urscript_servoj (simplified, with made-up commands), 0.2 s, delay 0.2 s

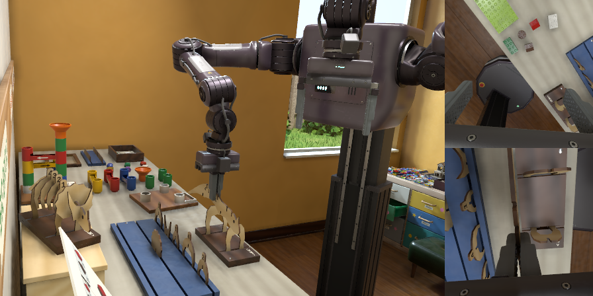R joints 87 51 -108 119 -73 -13 85, 375 -194 159, 1 0 -100, -95 32 -1, 4. L joints 150 28 -137 113 -59 42 -165, 442 158 413, -1 0 -100, 50 -87 -1, 110. Torso joints 791. Camera 1110 506 512, -71 -67 -21, -69 72 7
right: servoj([1.5102, 0.8988, -1.8809, 2.0819, -1.2702, -0.2187, 1.4868])
right: rq_move(247)
left: servoj([2.6209, 0.4846, -2.3888, 1.9802, -1.0293, 0.7351, -2.8780])
left: rq_move(0)
set_torso([0.791])

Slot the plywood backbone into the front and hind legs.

right: servoj([1.4353, 0.8858, -1.9065, 2.1755, -1.2468, -0.3259, 1.5806])
right: rq_move(255)
left: servoj([2.6193, 0.4836, -2.3895, 1.9784, -1.0285, 0.7339, -2.8789])
